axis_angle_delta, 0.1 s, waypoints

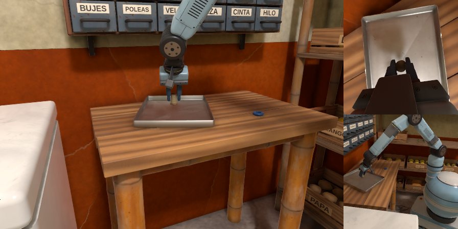R 690 569 64, 49 0 -87, 0 -100 0, 26. Camera -158 596 267, 95 -2 -31, -3 -100 -2

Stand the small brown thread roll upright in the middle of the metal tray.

position: 1.1 -0.1 -2.1; rotation: 0.32 -0.91 0.26 0.5; gripper: 1.7
